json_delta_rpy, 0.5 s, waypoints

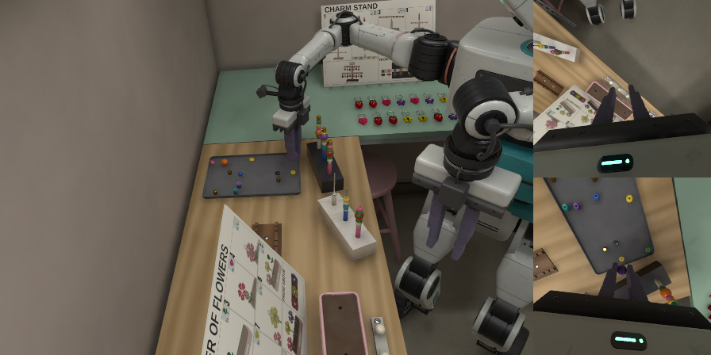R 265 -508 80, 0 0 -100, -99 -16 0, 21. L 520 20 298, 0 0 -100, 0 100 0, 30. Base. Camera 1020 138 864, -53 -54 -66, -66 75 -9

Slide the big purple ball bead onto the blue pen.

{"right": {"position": {"x": 69.7, "y": 156.2, "z": 90.4}, "rotation": {"roll": 0.3, "pitch": 0.2, "yaw": 0.1}, "grip": 0.00}, "left": {"position": {"x": -0.1, "y": 0.2, "z": 0.2}}, "base": {"forward": 0.3, "left": 0.0, "turn_left": 0.0}}
